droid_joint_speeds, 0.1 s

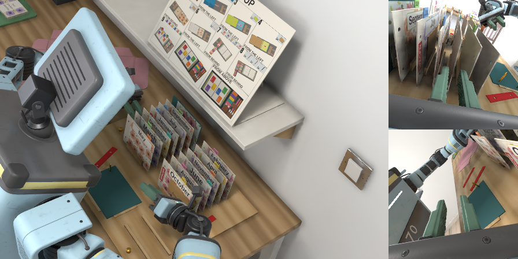R joints 120 73 -107 124 -6 44 -59, 375 -140 145, -13 98 -12, 71 0 -71, 24. L joints 91 55 -73 86 157 -61 92, 537 181 71, -2 -98 -18, -99 0 14, 17. Torso joints 339. Base. Camera -156 -919 1380, 45 53 -72, 82 -56 10

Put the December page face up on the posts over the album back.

[0.01, 0.00, 0.00, 0.00, 0.00, 0.00, 0.01, 0.78, -0.17, -0.16, 0.29, 0.16, -0.34, 0.20, 0.17, 0.85, -0.003, 0.000, 0.000, 0.00]
